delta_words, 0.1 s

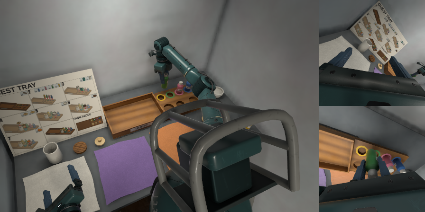R 93 775 891, 17 98 -10, 51 0 86, 33. L -284 743 293, -52 23 82, 64 -53 55, 110. Base. Camera 903, 6 74 67, 100 -8 0

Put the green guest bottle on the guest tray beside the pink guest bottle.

R right 6 down 1 near 3 cw 10 close 4 L right 0 B500500500
